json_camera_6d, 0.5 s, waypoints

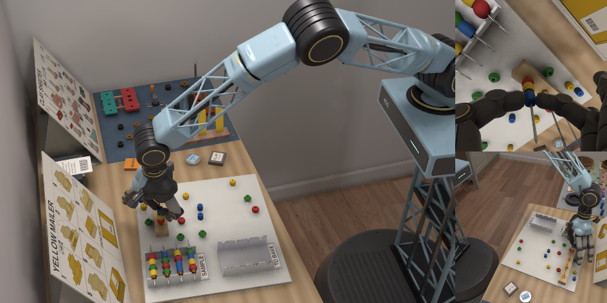R -187 162 1596, -2 64 77, -79 -48 38, 12, tips 0 -20 158, 30 97 176, 0 16 160, -30 98 175. Camera 1228, 0 -77 -63
{"arm": {"position": [-0.187, 0.162, 1.596], "rotation": [-0.611, 0.600, -0.517, -0.791, -0.480, 0.379], "gripper": 0.012, "thumb": [0.000, -0.020, 0.158], "index": [0.030, 0.097, 0.176], "middle": [0.000, 0.016, 0.160], "ring": [-0.030, 0.098, 0.175]}}

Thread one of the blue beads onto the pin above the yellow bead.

{"arm": {"position": [-0.187, 0.162, 1.597], "rotation": [-0.611, 0.598, -0.519, -0.791, -0.481, 0.378], "gripper": 0.017, "thumb": [0.000, -0.024, 0.158], "index": [0.030, 0.097, 0.176], "middle": [0.000, 0.019, 0.160], "ring": [-0.030, 0.099, 0.175]}}
